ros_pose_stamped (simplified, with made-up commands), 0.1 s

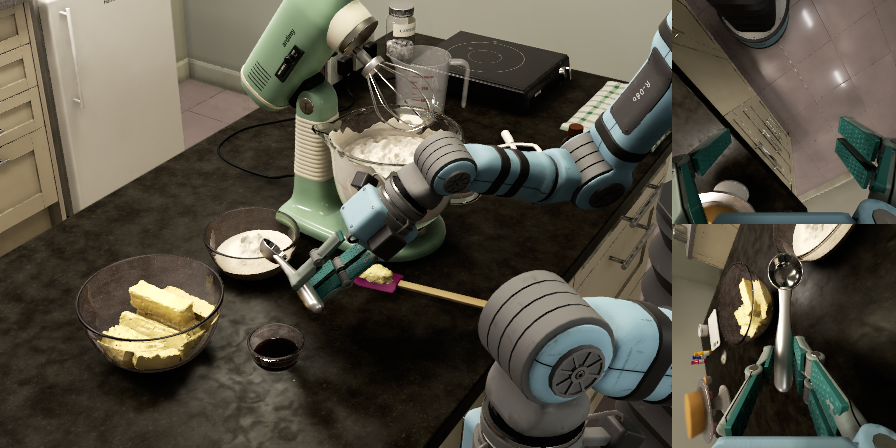R 491 -358 104, 68 -19 -71, -73 -7 -68, 23. L 552 212 230, 0 0 -100, 0 100 0, 120. Camera 826 568 809, -31 -79 -53, -93 37 0
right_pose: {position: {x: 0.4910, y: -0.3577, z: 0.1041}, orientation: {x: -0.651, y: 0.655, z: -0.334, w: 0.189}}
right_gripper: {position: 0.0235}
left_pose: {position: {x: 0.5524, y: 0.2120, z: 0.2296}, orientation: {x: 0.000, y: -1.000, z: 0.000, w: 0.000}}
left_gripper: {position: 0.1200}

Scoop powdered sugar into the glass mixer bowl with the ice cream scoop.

right_pose: {position: {x: 0.5025, y: -0.3750, z: 0.1109}, orientation: {x: -0.588, y: 0.694, z: -0.354, w: 0.217}}
right_gripper: {position: 0.0009}
left_pose: {position: {x: 0.5520, y: 0.2119, z: 0.2298}, orientation: {x: 0.000, y: -1.000, z: 0.000, w: 0.000}}
